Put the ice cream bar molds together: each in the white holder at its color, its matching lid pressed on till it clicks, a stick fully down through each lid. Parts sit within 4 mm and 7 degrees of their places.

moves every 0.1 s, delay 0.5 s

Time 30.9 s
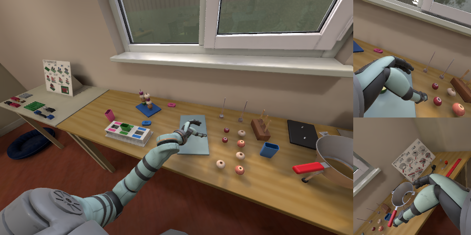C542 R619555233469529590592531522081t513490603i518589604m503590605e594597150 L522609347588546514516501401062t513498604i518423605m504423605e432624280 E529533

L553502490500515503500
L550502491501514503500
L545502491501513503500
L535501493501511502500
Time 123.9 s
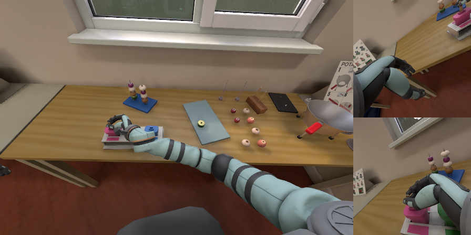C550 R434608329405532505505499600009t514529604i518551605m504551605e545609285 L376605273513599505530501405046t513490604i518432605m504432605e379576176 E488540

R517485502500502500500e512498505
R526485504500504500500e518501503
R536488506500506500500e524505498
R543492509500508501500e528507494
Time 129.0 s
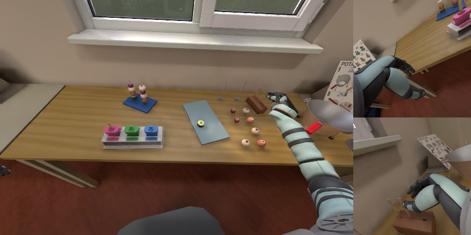C550 R630607383484534593598497518017t513524604i518554605m504554605e611598263 L375604273513599505530501405046t513490604i518432605m504432605e378576176 E488540

R500499500
hold
hold
hold
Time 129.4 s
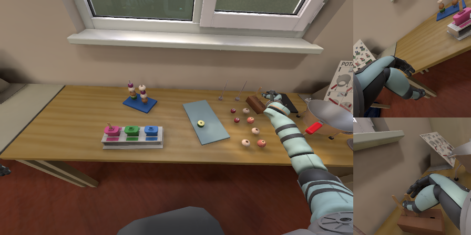C550 R628610388484534593598497518017t513524604i518554605m504554605e607599270 L375604273513599505530501405046t513490604i518432605m504432605e378576176 E488540

hold
R501498499
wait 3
Rt500504500i500495500m500496500
hold
Ri500494500m500495501
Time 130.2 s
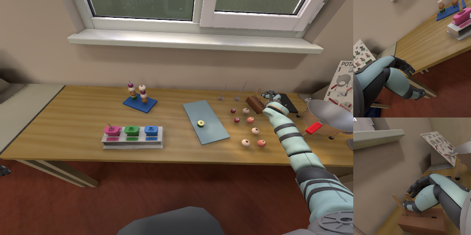C550 R629610388484534593598497518017t513524604i518554605m504554605e607599270 L375604273513599505530501405046t513490604i518432605m504432605e378576176 E488540

Rt500503500i500494499m500495500
Rt500503501i500494500m500495500
Ri499495500m500494500
Rt500504500i499495500m500495500
Rt500506500m500496500
Rt500505500
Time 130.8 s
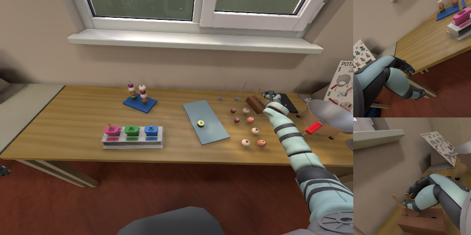C550 R629610388484534593598497518010t513528604i518550606m504551605e607599270 L375604273513599505530501405046t513490604i518432605m504432605e378576176 E488540

Rt500505498i500497498m500498498
Rt500508496i500494497m500497497
Rt501511495i499492497m500496497
hold
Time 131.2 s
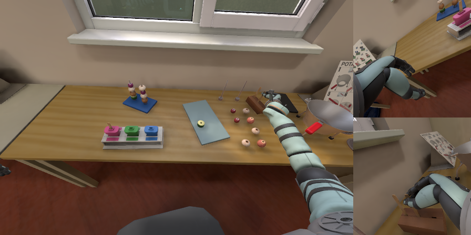C550 R629610388484534593598497518001t513530605i518544606m504544606e607599270 L375604273513599505530501405046t513490604i518432605m504432605e378576176 E488540

hold
Ri500493497
hold
R500494499
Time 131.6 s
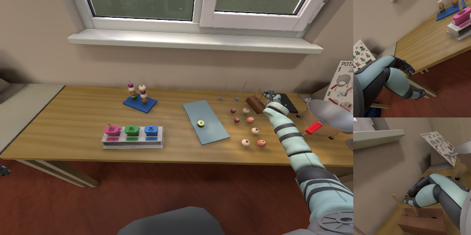C550 R629610388484534593598497518000t513532604i518542605m503543605e607599270 L375604273513599505530501405046t513490604i518432605m504432605e378576176 E488540

R500487499
R499479498e508491500
R498472498
R493470496500498500500
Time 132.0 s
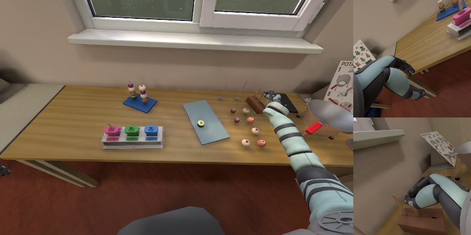C550 R629610388484534593598497518000t513532604i517542605m503543605e607599270 L375604273513599505530501405046t513490604i518432605m504432605e378576176 E488540

R485473493500496500500
R475478490500494500500
R465485487500492500500e507500490
R458490484500490500500e506502488
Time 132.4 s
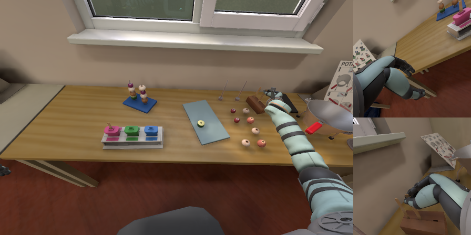C550 R628605388484534593598497518000t513532604i518542605m503543605e609597270 L375605273513599505530501405046t513490604i518432605m504432605e378576176 E488540

R453493483500489500500e503504488
R451495482500488500500e501505489
R451496482500488500500e500505491
R450495482500488500500e500504494
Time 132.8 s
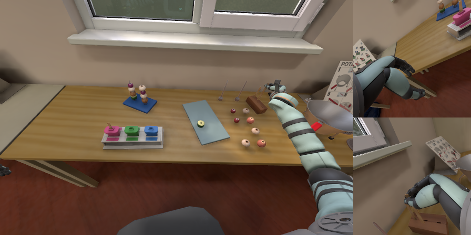C550 R619594385478534591597497525000t513532604i518542605m503543605e613594266 L375605273513599505530501405046t513490604i518432605m504432605e378576176 E488540

R450495482500487501500e499503496
R450496483500487501500e498504498
R450495483500488500500e496504501
R450494483500488500500e495504504
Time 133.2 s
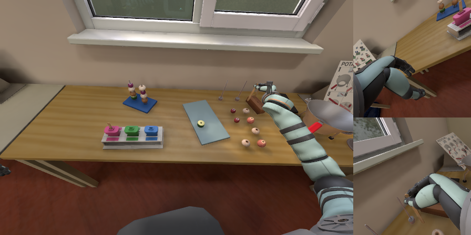C550 R601592379466535587592496538000t513532604i518542605m503543605e613596263 L375604273513599505530501405046t513490604i518432605m504432605e378576176 E488540

R451494483500487500500e495503506
R451494482500487500500e493504507
R450493482500488500500e491504510
R450493483500488500500e489504512
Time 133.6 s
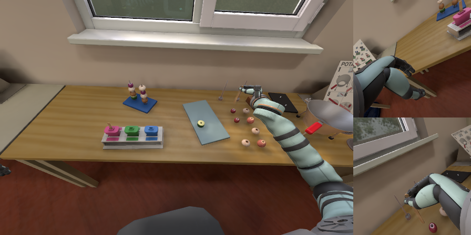C550 R579590371451535580584497554000t513532604i518542605m503543605e613598261 L375604273513599505530501405046t513490604i518432605m504432605e378576176 E488540

R451494483500488501500e487504513
R451494483500488501500e486504515
R451494483500488500500e484504516
R451494483500488500500e481505517
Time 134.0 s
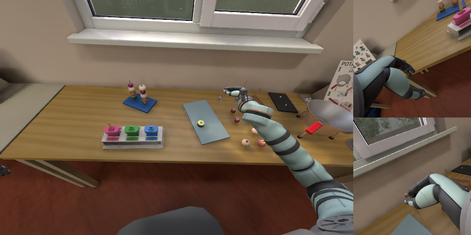C550 R557588364437535570573496568000t513532604i518542605m503543605e610600263 L375604273513599505530501405046t513490604i518432605m504432605e378575176 E488540

R451493482500488500500e479505518
R451494482500487500500e477504518
R451495483500487500500e476503517
R451496483500488500500e474503517
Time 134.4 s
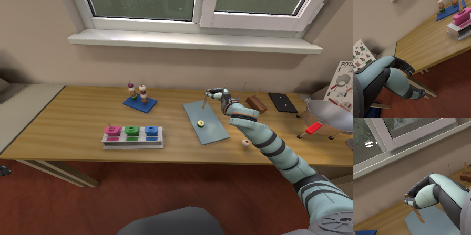C550 R534586357426535558561496579000t513532604i518542605m503543605e604602269 L375605273513599505530501405046t513490604i518432605m504432605e378576176 E488540

R452497483500488500500e472502517
R451498483500488500500e471502516
R451499483500489500500e470500514
R451500483500489500500e470499513
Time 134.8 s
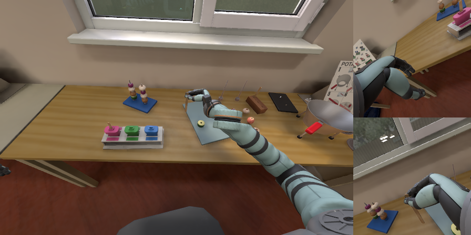C550 R509584348416535542543496590000t513532604i518542605m503543605e592605279 L375605273513599505530501405046t513490604i518432605m504432605e378576176 E488540

R452501483500488500500e470499512
R454503484500489500500e471498510
R458504486500490500500e473497509
R466504488500492501500e478497507
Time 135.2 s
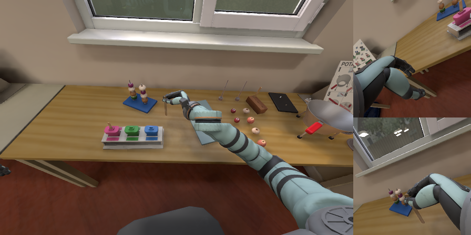C550 R487583340410536527527496596000t513532604i518542605m503543605e578606285 L375604273513599505530501405046t513490604i518432605m504432605e378575176 E488540

R475504491500494500500e484498504
R485501495500496500500e489498503
R494499497e496498501
Ri499492496m500497499e500499501
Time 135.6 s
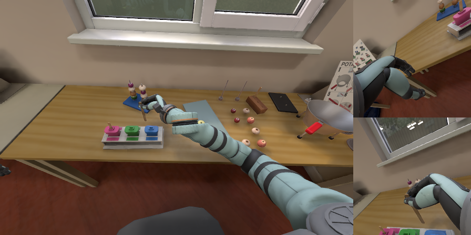C550 R465585333407536512511496599000t513532604i518542605m503543605e565605290 L376605273513599505530501405046t513490604i518432605m504432605e379576176 E488540

hold
hold
hold
hold
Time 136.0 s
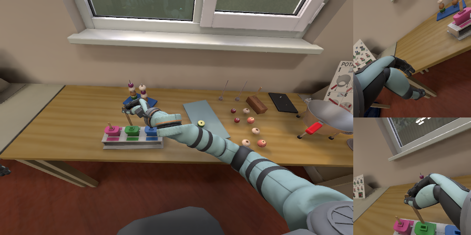C550 R455586330407536504503496600000t513532604i518542605m503543605e561605291 L376605273513599505530501405046t513490604i518432605m504432605e379575176 E488540

R502499500
hold
hold
R502498499
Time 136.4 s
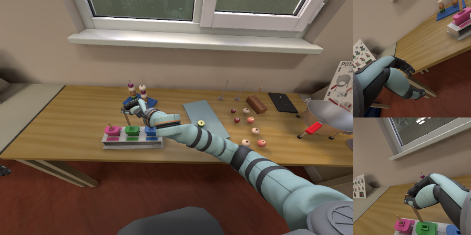C550 R455586330407536504503496600000t513532604i518542605m503543605e561605291 L376605273513599505530501405046t513490604i518432605m504432605e379576176 E488540

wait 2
R501500499498501499500
R502502498496501497500
R502504498496501497500
R501504499
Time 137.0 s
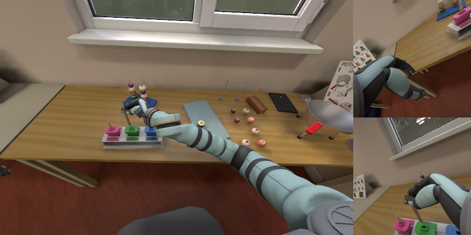C550 R455586330407536504503496600000t513532604i518542605m503543605e561605291 L376605273513599505530501405046t513490604i518432605m504432605e379576176 E488540

R501505499
R501505499
R501504499
R501502499
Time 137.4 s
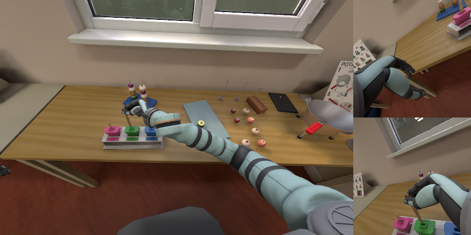C550 R456588330408538504504500600000t513532604i518542605m503543605e560604291 L376605273513599505530501405046t513490604i518432605m504432605e379576176 E488540

R501501499
hold
hold
hold
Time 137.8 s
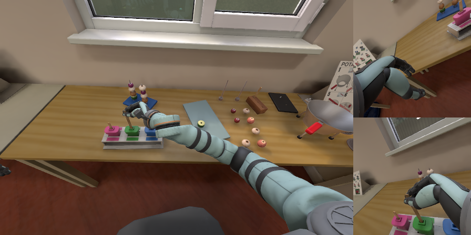C550 R455591330408539504505501600000t513532604i518542605m503543605e560606290 L376605273513599505530501405046t513490604i518432605m504432605e379576176 E488540

R501501500t502512496i499492497m501496498
R501505500
R502510499
R501514499501500500500
R501517499
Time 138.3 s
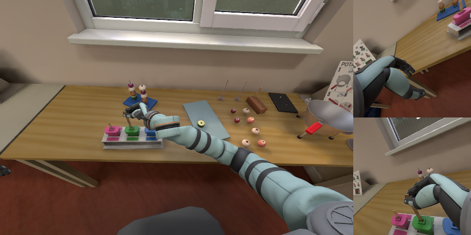C550 R455591330408539504505501600000t513532604i518542605m503543605e560606290 L376605273513599505530501405046t513490604i518432605m504432605e379576176 E488540

R501520499e504505494
R501520500e504504495
R501520499e502505494
R501518499
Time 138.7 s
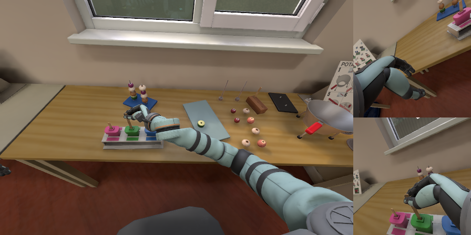C550 R456595330408539504505500600000t514532604i518542605m504543605e561607289 L376605273513599505530501405046t513490604i518432605m504432605e379576176 E488540

R501514499
R501511500
R501507499
R502503499
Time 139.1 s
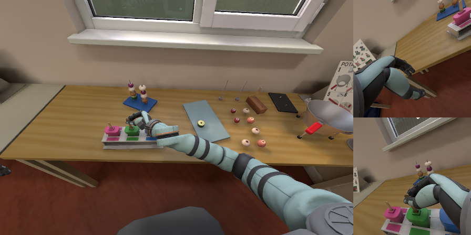C550 R455605330408539504505500600000t514532604i518542605m504543605e563610285 L376605273513599505530501405046t513490604i518432605m504432605e379576176 E488540

hold
Rt498512496i498491496
hold
Rt498509497i499493497m500497499
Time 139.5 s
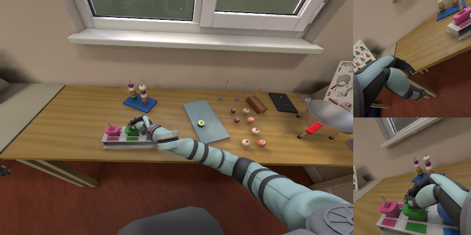C550 R455610330408539504505500600000t514533604i518542605m504543605e563611283 L376604273513599505530501405046t513490604i518432605m504432605e379576176 E488540

R501497500t499503499i500497499m500499499
R501493500t500499500i501500500m500501500
R501492500t500499500i501501500m500501500
R501494499t501498500i501502500m500502500
R501496498500500500500t500498500i501503500m500503500
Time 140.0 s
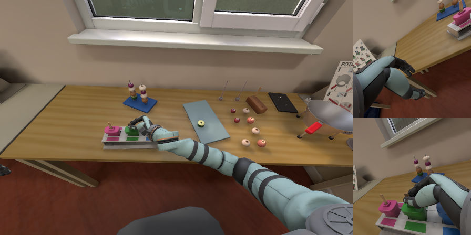C550 R455610330408539504505499600000t515533604i517542605m504543605e563612283 L376605273513599505530501405046t513490604i518432605m504432605e379576176 E488540

R501496499t500494500i500508500m500507500
Rt499493500i500510500m500509500
Rt498495500
R501499499
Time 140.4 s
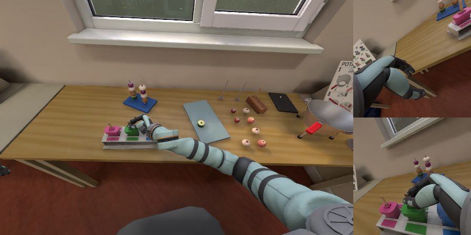C550 R456608330408539504505500600001t515531605i518544606m504545605e563611283 L376605273513599505530501405046t513490604i518432605m504432605e379575176 E488540

hold
Rt499500500
Ri499500500
R503495499
